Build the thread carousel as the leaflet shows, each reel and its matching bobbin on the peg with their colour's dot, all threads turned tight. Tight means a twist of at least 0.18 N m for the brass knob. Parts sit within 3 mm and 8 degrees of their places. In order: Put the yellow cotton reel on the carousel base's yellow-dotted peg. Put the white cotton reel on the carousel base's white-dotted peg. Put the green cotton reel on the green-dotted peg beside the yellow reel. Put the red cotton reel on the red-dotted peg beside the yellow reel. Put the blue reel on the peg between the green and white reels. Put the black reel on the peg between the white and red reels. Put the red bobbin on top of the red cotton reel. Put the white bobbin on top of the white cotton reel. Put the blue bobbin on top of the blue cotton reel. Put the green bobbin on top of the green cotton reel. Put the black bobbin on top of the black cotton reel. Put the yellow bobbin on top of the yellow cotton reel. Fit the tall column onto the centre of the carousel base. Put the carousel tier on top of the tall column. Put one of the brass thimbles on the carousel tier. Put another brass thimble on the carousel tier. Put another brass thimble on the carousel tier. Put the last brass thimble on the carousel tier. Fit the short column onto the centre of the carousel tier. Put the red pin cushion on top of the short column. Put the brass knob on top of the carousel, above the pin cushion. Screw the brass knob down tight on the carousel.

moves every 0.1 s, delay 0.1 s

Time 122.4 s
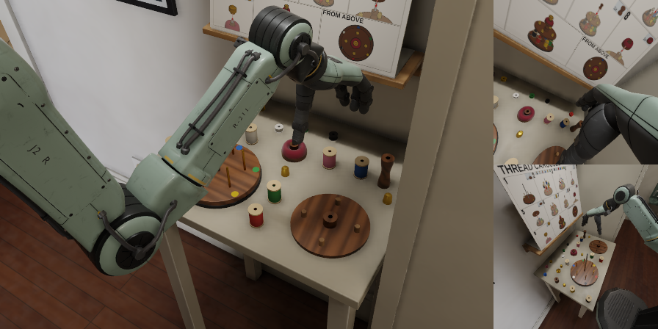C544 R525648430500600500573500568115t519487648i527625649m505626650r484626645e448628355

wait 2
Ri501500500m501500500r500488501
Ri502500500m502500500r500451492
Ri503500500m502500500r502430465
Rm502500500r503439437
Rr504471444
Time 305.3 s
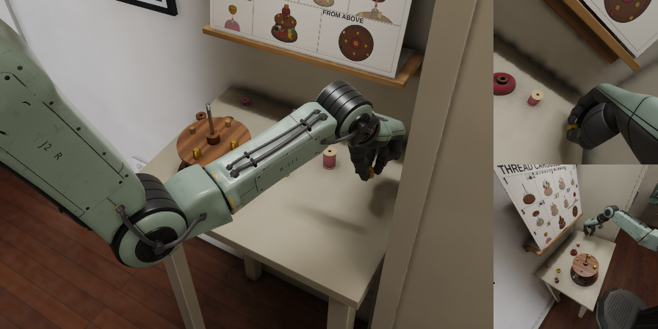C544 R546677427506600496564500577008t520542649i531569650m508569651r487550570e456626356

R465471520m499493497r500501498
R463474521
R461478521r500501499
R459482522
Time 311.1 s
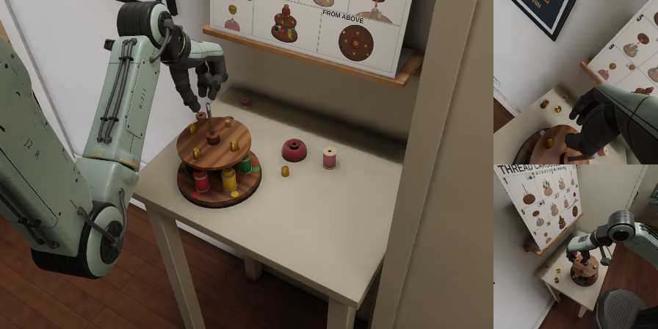C544 R467652458505600498541500591027t519533648i531579650m508579650r487549580e435629353

R530499504500483500500
R530506498501483500500
R529511494501483501500
R527514491500483501500
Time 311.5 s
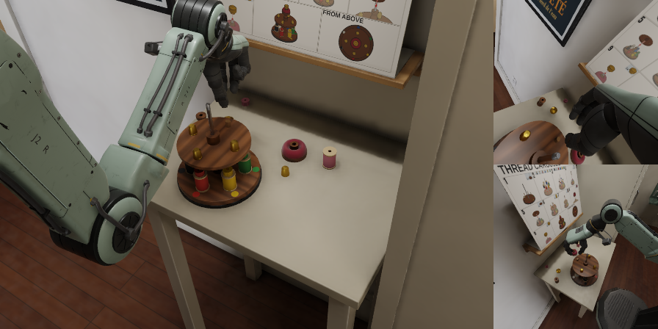C544 R480653459504600499514500599027t519533648i531579650m508579650r487549580e440628358

R526516489500483501500
R525518488500483501500
R523518487500483500500
R522518487500483500500
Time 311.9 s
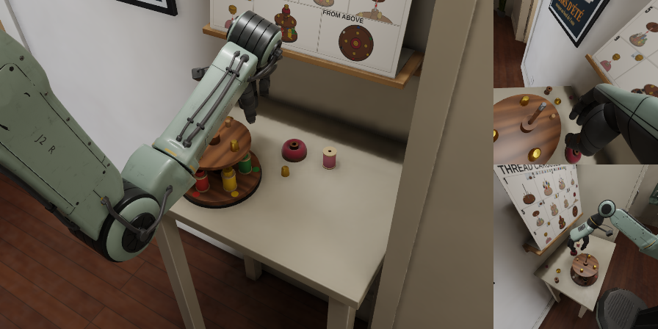C544 R491661454503600500487500599027t519533648i531579650m508579650r487549580e446627359

R522519488500483501500
R521521488499482501500
R520522489499482500500
R518524490499483500500
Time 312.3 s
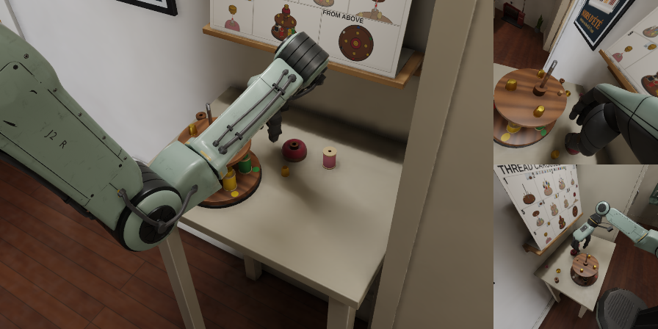C544 R500670448501600501461500592027t519533648i531579650m508579650r487549580e454625362

R515525491499483501500
R511525493500484501500
R508523496500487500500
R504518499499490500500
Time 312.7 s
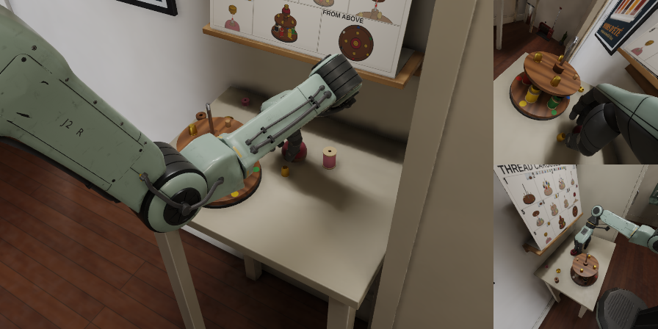C544 R506681445500600501439499579027t519533648i531579650m508579650r487549580e463622367

R501512500499493500500
hold
R500501500500499499500
hold
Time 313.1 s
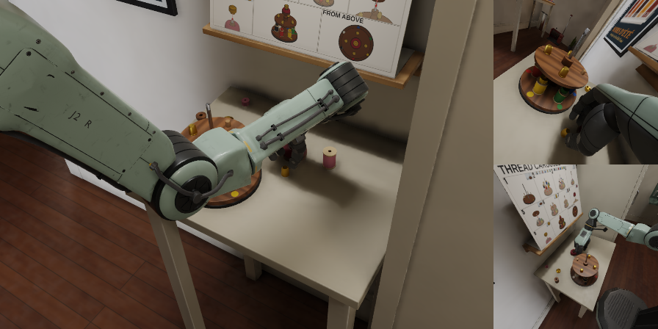C544 R506685444500600500432500573027t519533648i531579650m508579650r487549580e466620370

hold
R501508500
R501516500
R501517499
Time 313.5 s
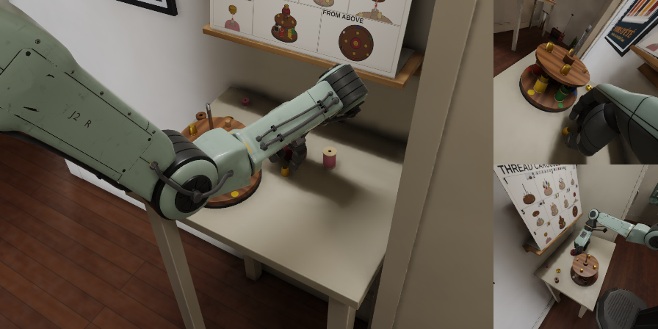C544 R507688444500600500432500573027t519533648i531579650m508579650r487549580e466619370

R501514499t500501500i500499500m500499500
R500509499t500504500i500495500m500495500
R500505500
Rt500504500i500495500m500495500
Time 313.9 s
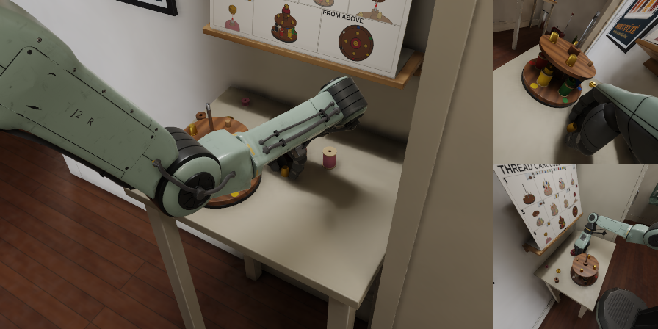C544 R507693444500600500432500573023t520535648i531577650m508576650r487549580e467619371

Rt500503500i500495500m500495500
R500500500t500503500i500495500m500495500
Rt500503500i500495500m500495500
Rt500504500i500495500m500495500
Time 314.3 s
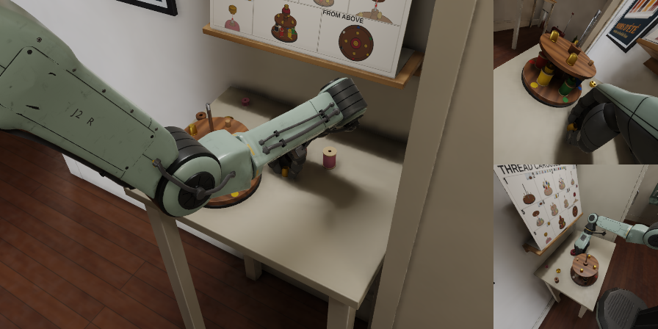C544 R507694444500600500432500573013t520538648i531571650m508570650r487549580e467619371

Rt500499500i500497500m500495500
Rt500501500m500499500
Rt500506499i499498499m500499499r500500499
Rt501511497i499497498m500498498r500500496
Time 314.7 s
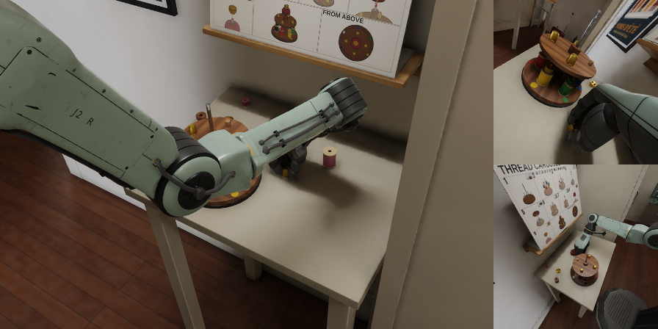C544 R507694444500600500432500573011t520538649i531568650m508567650r487549580e467619371

Rt501508498
R500499500t501508498i499495499m500496498r500500496
R499491502m500495498r500500497
R498481504i499494499r500500497
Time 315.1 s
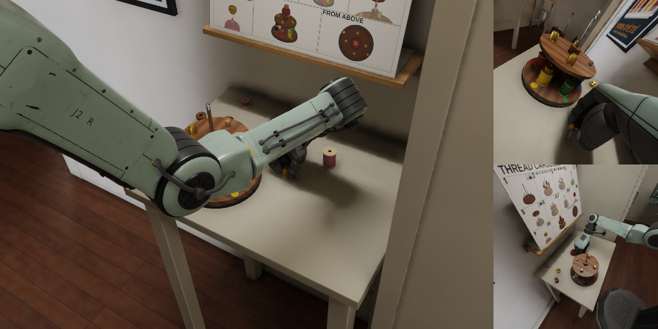C544 R507693444500600500432500573009t520540648i531569650m508568650r487549575e467619371

R495471509t501508498r500500497
R491464515t501510497r500501497
R485459517t501511497r500501497
R480459516r500501497
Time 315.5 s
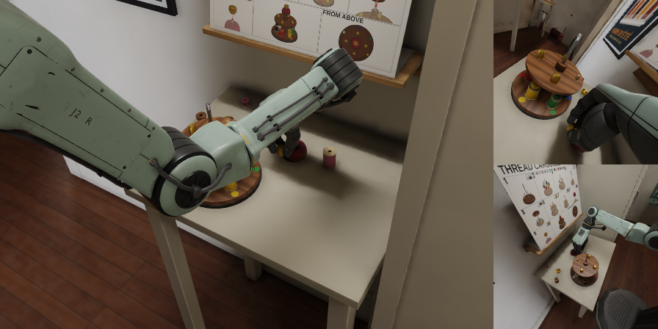C544 R504679449501600500432500573008t520540649i531568650m508567650r487549571e466619372

R473463511i498494498m499495498r500501497
R467467507
R466475505
R468483505r500501499
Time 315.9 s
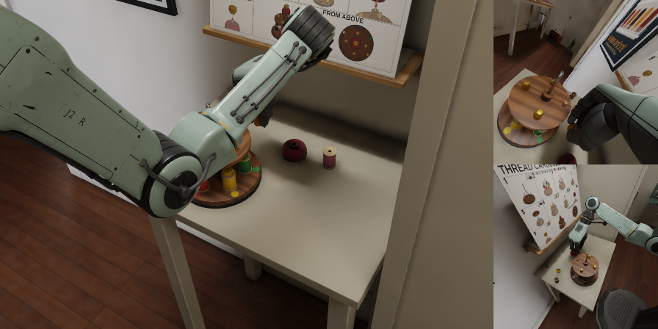C544 R492663454501600500432501573008t520540649i531568650m508567650r487550568e461621372

R471488505
R474491505
R482497503
R489504500
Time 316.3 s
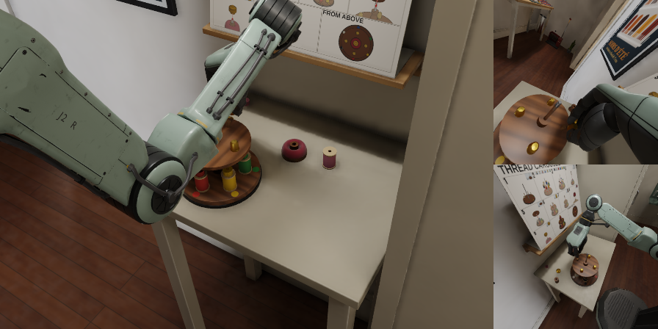C544 R479658457501600500432501573008t520540649i531568650m507567650r487551567e455623371

R495507499
R499505500
hold
hold
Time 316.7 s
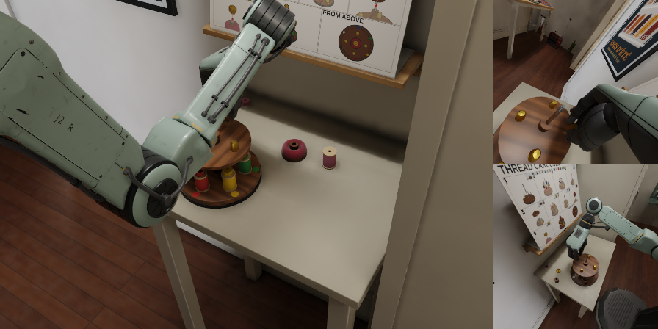C544 R477660457500600500432500573008t520540649i531568650m507567650r487551567e453623370

R500500500
hold
R500501500
R500504499
R501507498
R501507499
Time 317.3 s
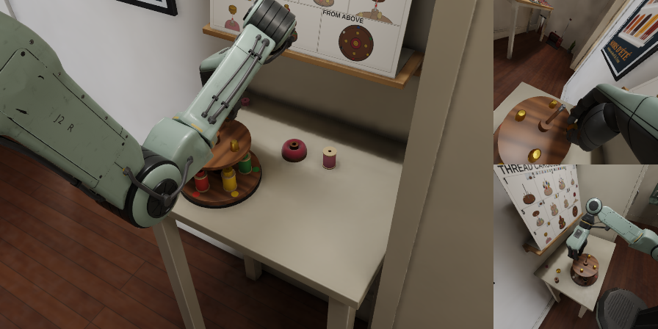C544 R477661457500600500432500573008t520540649i531568650m507567650r487551567e453623370

R500506500
R500505500
R500504500
hold
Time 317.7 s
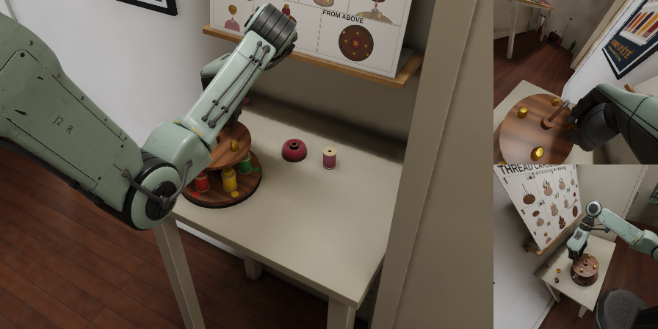C544 R478664456500600500432500573008t520540649i531568650m507567650r487551567e453624369

R500501500
hold
hold
R500503500
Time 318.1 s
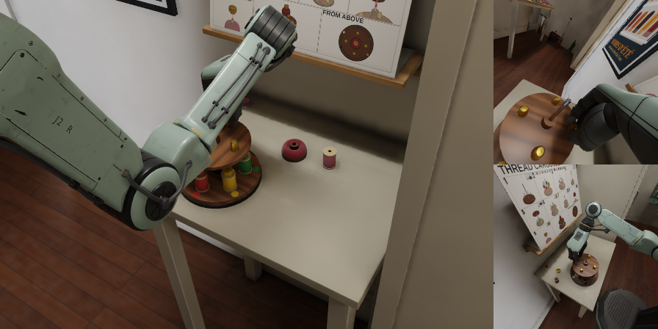C544 R478665456500600500432500573008t520540649i531568650m507567650r487551567e453624369

R499505500
R499505500
R500504500t500508498i499495498m500497499
Rt500503499i500498499m500499499
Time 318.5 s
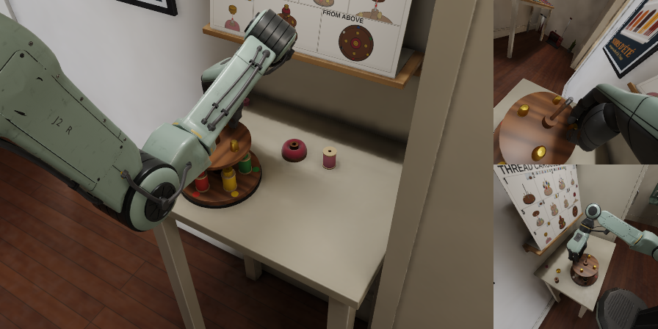C544 R477667456500600500432500573008t520540649i531568650m507567650r487551567e452624369

R500501499t500499500i500501500m500501500
hold
Rt500499500i500501500m500501500
Ri500501500m500501500
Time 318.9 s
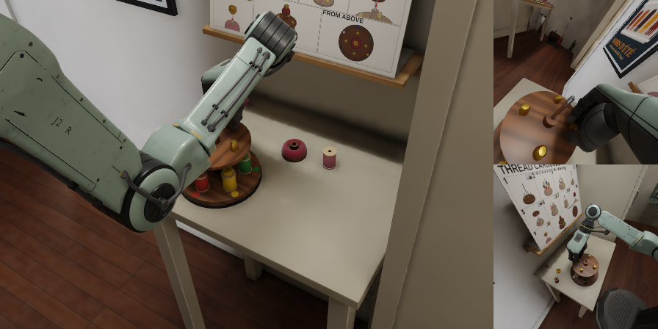C544 R477667456500600500432500573011t519539649i531569651m507568650r487551567e452624369

Rt500497500i500503500m500503500
Rt501494500i500509500m500509500r500499504
Rt500495500i500507500m500507500r500497507
Rt500498500r500497508
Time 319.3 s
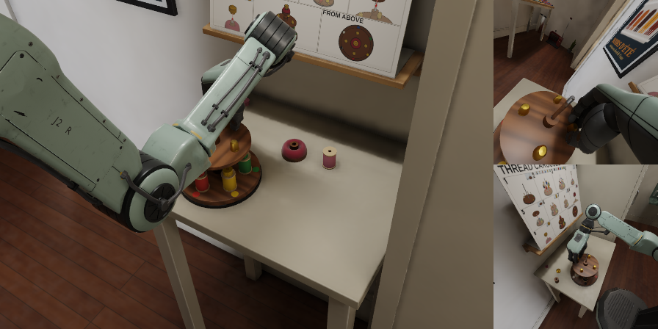C544 R477667456500600500432500573021t519535649i531575650m508574650r487551569e452624369

Rt500501500r500499507
R500499500t500502500i500499500m501500500r500500505
R500492500r500500504
R500483501t500499500i500501500m500502500
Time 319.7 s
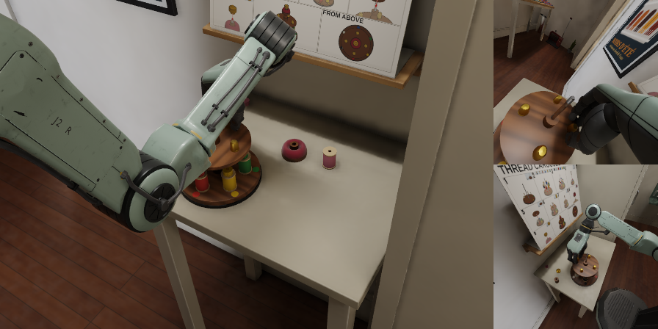C544 R477667456500600500432500573023t519535649i531577650m508576650r487549578e452624369

R497481505t500496500i500505499m500506500
R492485511t500493500i500508500m500508500
R483493521t500494500
R474501528500502500500i500504500
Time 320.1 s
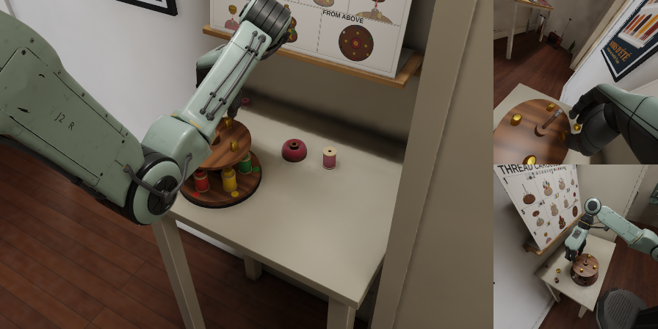C544 R475659460500600500432500573033t519530649i531582650m508583650r487548579e453623371

R469509529500507500500
R469515528500512500500
R475522531501515501500
R483528535502515500500
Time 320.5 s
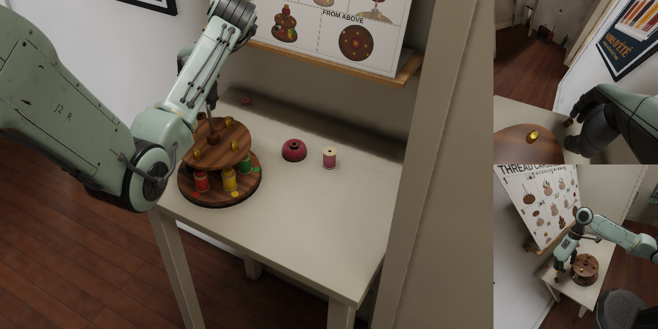C544 R462664473500600499442501581038t519528649i531585650m508585650r487548580e449622375

R489532534501510500500
R492533530501505500500
R495528520
R497521510502501500500
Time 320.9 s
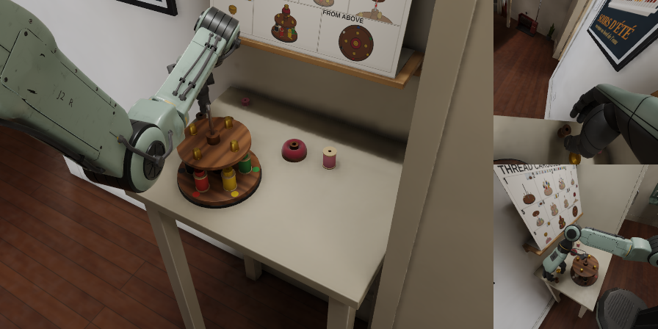C544 R458678487500600498453501588038t519528649i531585650m508585650r487548580e447620382

R499511503
hold
hold
hold
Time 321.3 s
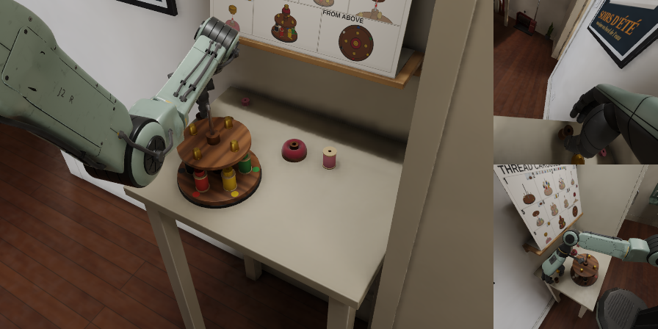C544 R458682489500600500453500588038t519528649i531585650m508585650r487548580e447619384

R501508501
R501515500
R501515500
R501512500t500503500i500498500m500498500
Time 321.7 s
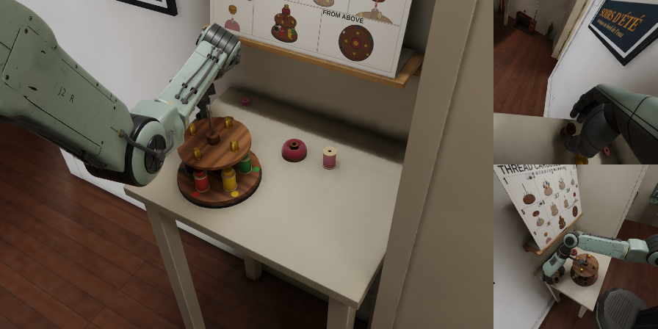C544 R458687489500600500453500588038t519528649i531585650m508585650r487548580e448619384

R500508500t500506500i500495500m500495500
R500505500t500510500i500492500m500491500
Rt500511500i500490500m500489500
Rt500504500i500495500m500495500
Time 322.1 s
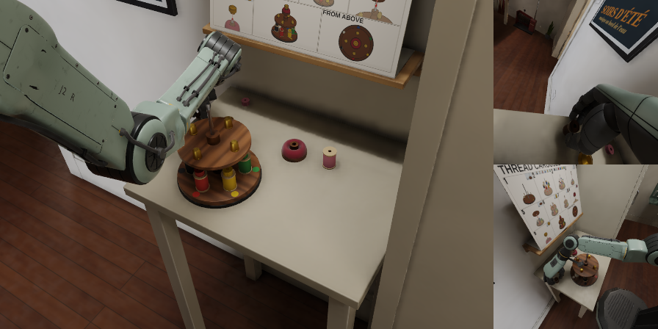C544 R458690489500600500453500588024t519535649i531579650m508578650r487548580e448619385

Rt500504500i500495500m500495500
Rt500503499i499498499m500498499
Rt501510497i499496499m500496498r500501497
Rt502515495i499494498m499494497r500500496
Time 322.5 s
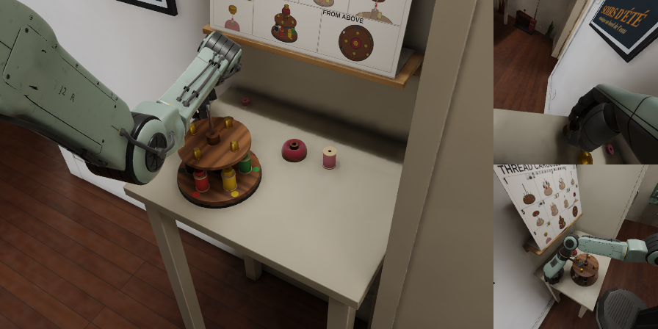C544 R458690489500600500453500588018t519537649i531575650m508574650r487548579e448619385

Rt502515495
Rt501514496i499492498m499492497r500500497
Ri498491497r500500497
Rr500500497
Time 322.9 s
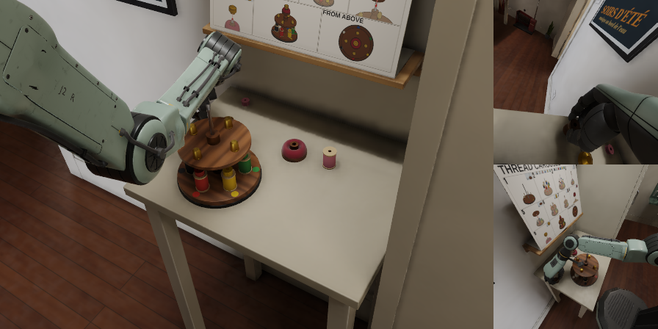C544 R458690489500600500453500588014t520540648i532575650m507573650r487549575e448619385

R500499500r500501497
R500492499r500501497
R501484497
R503478491i499493498m501494498r500501497
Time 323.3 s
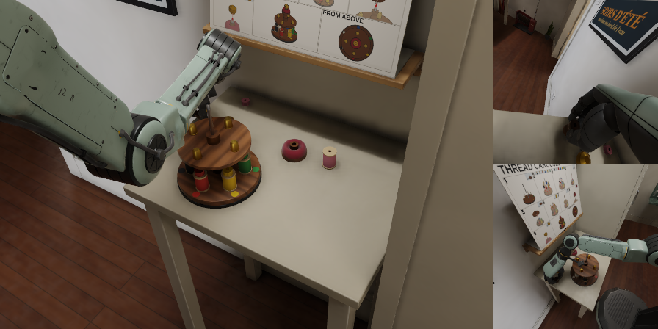C544 R458687489500600500453500588014t520540648i531574650m507572649r487550571e448619384

R505473483
R506467477
R507463472500500501500t500514496r500501498
R508461470
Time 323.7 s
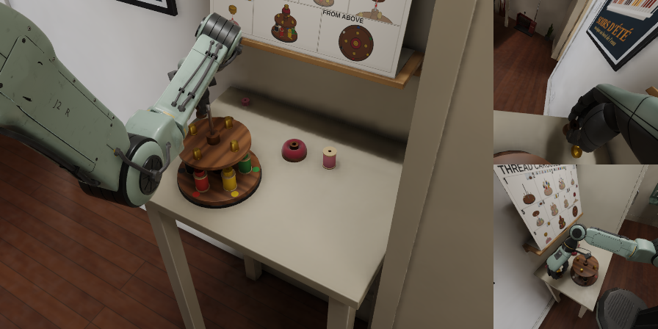C544 R460674481500600501453499588015t520540648i532574650m508573650r487550569e447622378

R509461470500500501500
R510461471
R511461472499500501500
R511460472499500502500
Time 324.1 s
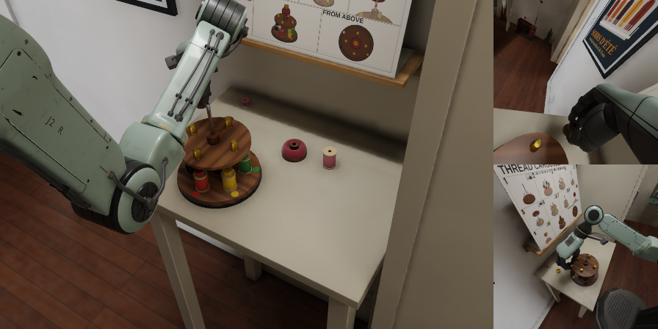C544 R464656468499600503454497589015t519540648i532574650m508573650r487551567e446625369

R512461470
R512464469
R511467468
R509473471
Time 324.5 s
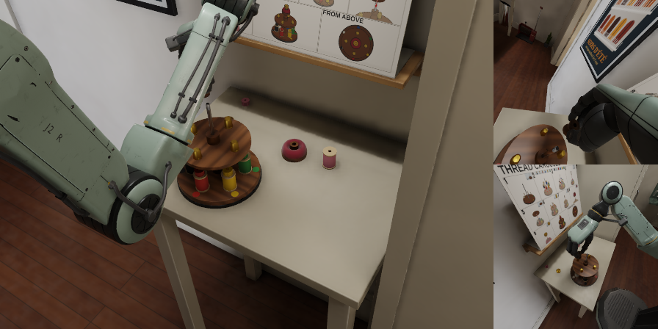C544 R468640454498600503454496589015t519540648i532574650m508573650r487551567e447626365

R507482476
R504495485
R502504492
R501506497
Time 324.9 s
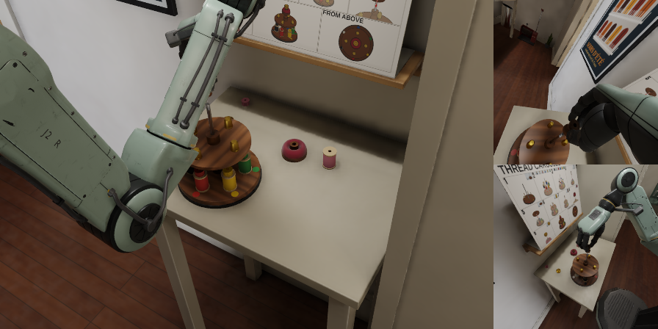C544 R470634445498600503454497589015t519540648i532574650m508573650r487551567e448626363

R501505500
hold
R500501500
hold
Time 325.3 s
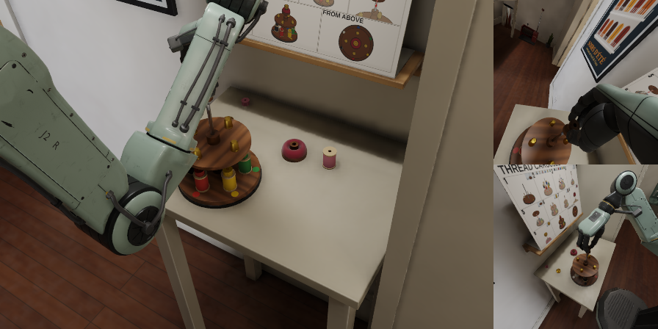C544 R471636444498600502454497589015t519540648i532574650m508573650r487551567e448627362

hold
R500503500
R500506500501500499500
R499507500
R499506500
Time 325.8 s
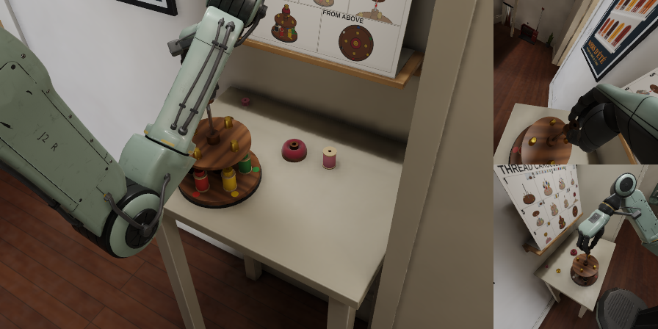C544 R471638445498600503454497589015t519540648i532574650m508573650r487551567e447627361

R500505500
R500504500t502514496i498492498
hold
R500501500
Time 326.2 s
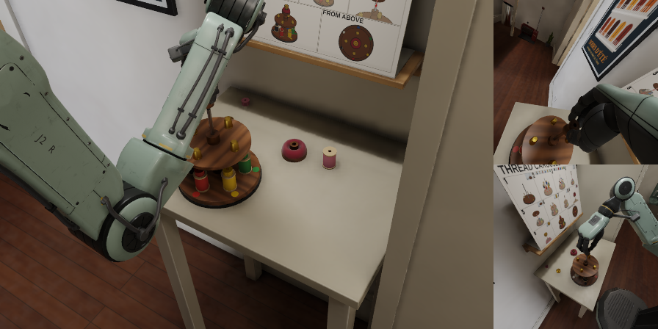C544 R470640445498600503454497589015t519540648i532574650m508573650r487551567e446627360

hold
hold
R500504500
R500508500
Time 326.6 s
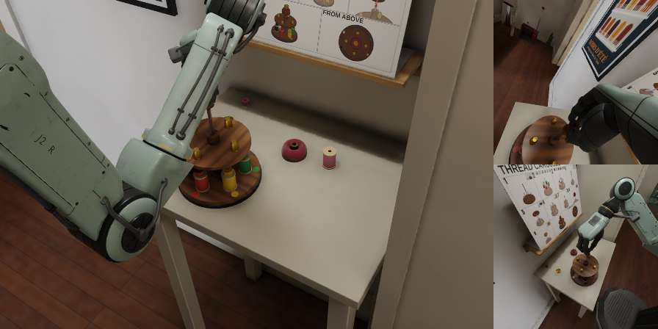C544 R471640445498600503454497589015t520540648i532574650m508573650r487551567e446627359

R500508500
R500506500
hold
hold
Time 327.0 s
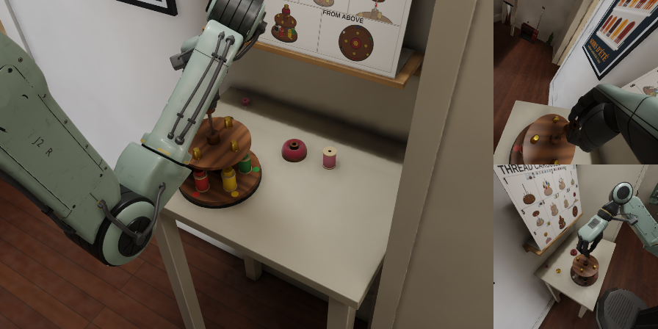C544 R471643445498600503454497589015t520540648i532574650m508573650r487551567e445628358

hold
R500506499
R500512499
R500515500
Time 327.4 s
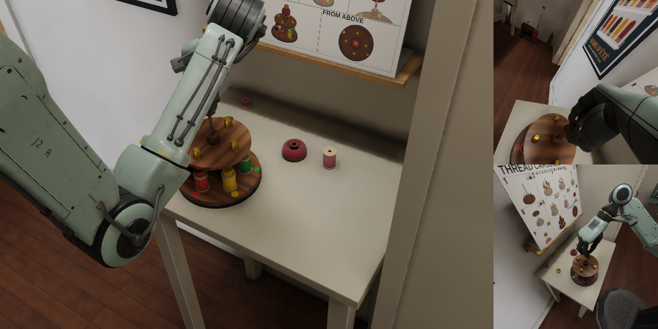C544 R470645444498600503454497589015t520540648i532574650m508573650r487551567e445628358

R500518500
R500519500
R500517500
R500515500
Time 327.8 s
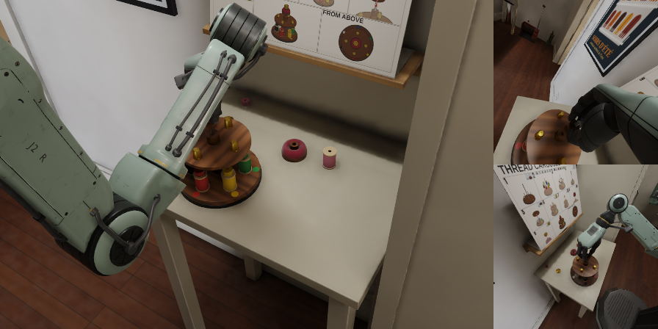C544 R471653445498600503454497589015t520540648i532574650m508573650r487551567e443629355

R500512500
R500508499
R500505500t501510497i498494498m500495498
R500503500t500503499i499498499m500498499
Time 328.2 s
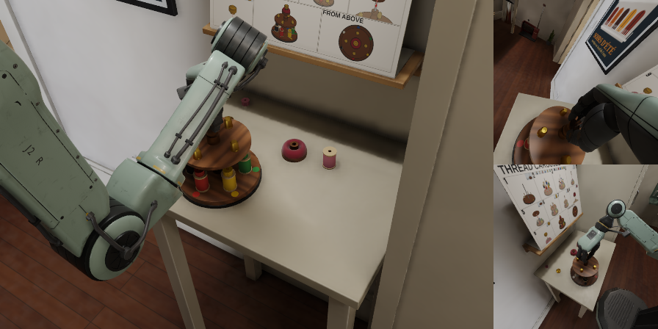C544 R471657445498600503454497589015t520540648i532574650m508573650r487551567e442629353

Rt500499500i500501500m500501500
hold
R500500500i500501500m500501500
Rt500499500i500501500m500501500
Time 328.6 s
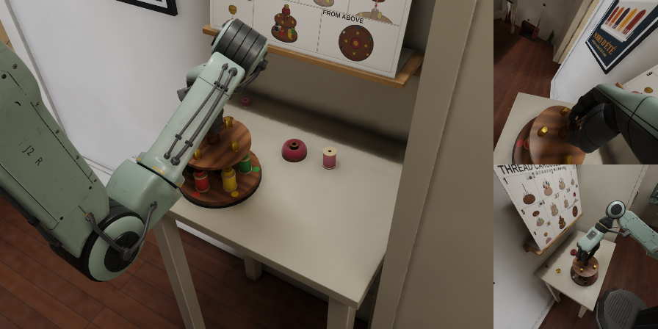C544 R471658445498600503454497589018t520538649i532576650m508574650r487551567e441629353

Rt500497500i500503500m500503500
Rt500493500i500507500m500508500r500499504
Rt500493500i499506500r500497507
Rt500496500i499503500r500497508
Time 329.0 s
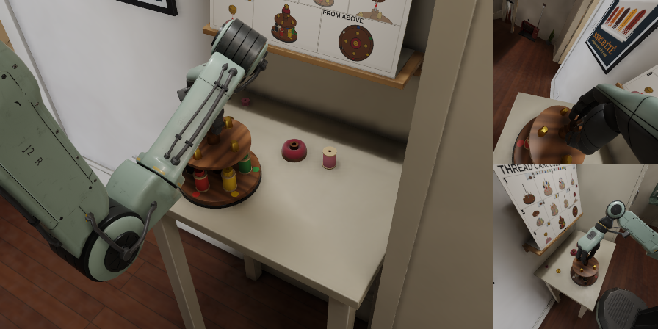C544 R471658445498600503454497589028t520533649i532581650m508580650r487550569e441629353

Rm500501500r500499507
R500499500r500500506
R500492500
R501485500t500498500i500501500m500501500
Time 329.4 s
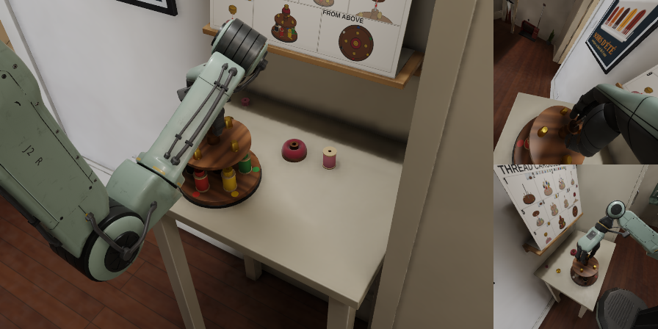C544 R471658444498600503454497589032t519531649i531582650m508582650r487548578e441629353

R505485504t500495500i500505500m500505500
R509489510t500491500i500508500m500508500
R516497518t500489500i500510500m500510500
R523506524t500489500i500511500m500511500
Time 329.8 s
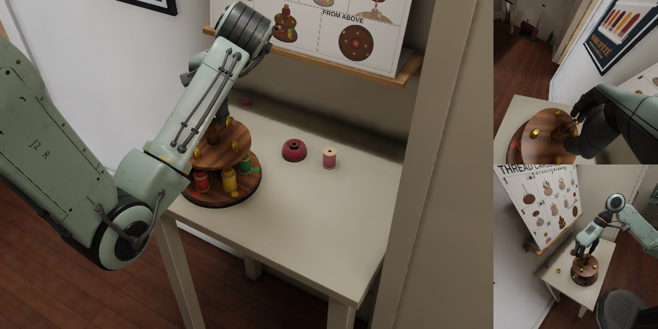C544 R473652447498600503454497589045t519525649i531588650m508588650r487548579e444628357

R527517523t500489500i500511500m500511500
R529525518499500499500
R530531511
R532534506500500499500
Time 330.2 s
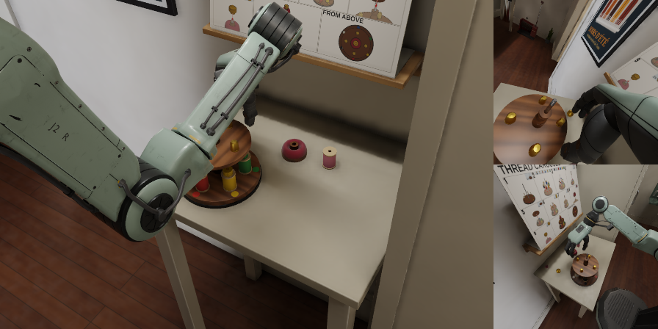C544 R486661456498600501453498588068t519513649i531600650m508600650r487548579e452625366

R535534505500500499500
R537531507
R536529508500500498500
R533526507
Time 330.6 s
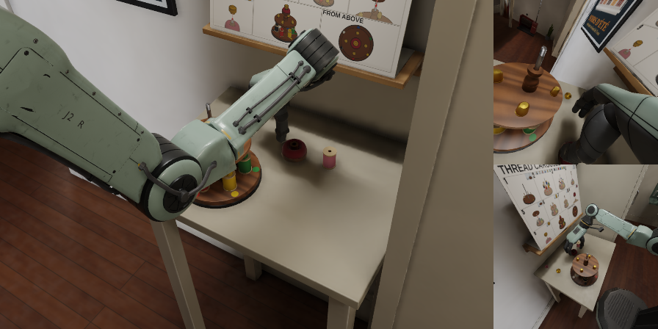C544 R502675459499600500453499588069t519512649i531601650m508601650r487548579e461621371

R526520505500501499500
R518514504
R509507502
hold
